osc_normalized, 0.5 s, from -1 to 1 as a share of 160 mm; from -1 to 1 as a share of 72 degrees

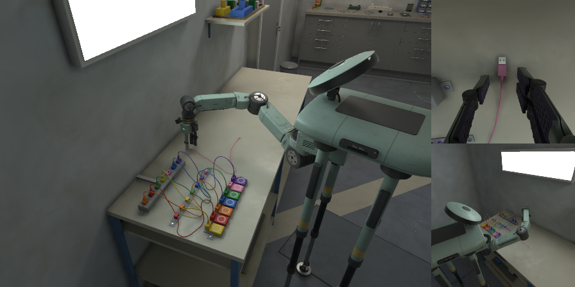R 783 160 902, 0 0 -100, 12 -99 0, 43. Base. Camera -147 1064 1810, 52 -63 -57, -77 -64 -1

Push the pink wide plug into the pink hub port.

[0.002, 0.016, -0.107, 0.000, -0.004, -0.004, 0.58, 0.000, 0.000, 0.000]
